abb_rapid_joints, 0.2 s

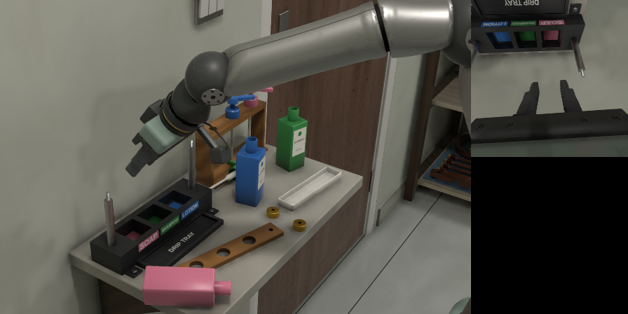R joints -10 16 19 95 -30 38 41, 614 220 174, 59 5 -80, -8 100 1, 33. Torso joints 379. Camera -46 937 742, 48 -72 -50, -83 -56 2
MoveAbsJ [-10.1,16.2,18.8,95.1,-29.7,38.2,40.7], vmax, fine, tool0;
g_MoveTo 33.2;
Set_torso [379.0];

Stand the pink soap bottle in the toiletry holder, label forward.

MoveAbsJ [-4.1,10.0,21.4,104.0,-22.8,32.7,30.3], vmax, fine, tool0;
g_MoveTo 45.2;
